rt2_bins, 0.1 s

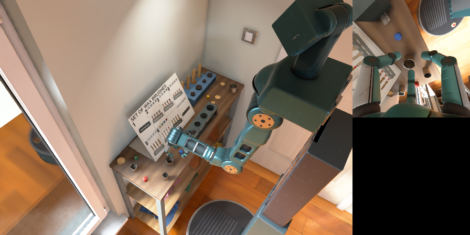R 408 16 96, -3 0 -100, -55 83 2, 52, tips 0 -35 152, 30 17 153, -30 17 153. Base. Camera -23 588 1233, 39 -51 -77, -79 -62 1

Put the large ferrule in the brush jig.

0 132 134 124 127 129 142 164 128 128 128 128 128 128 128 128 128 128 128 128
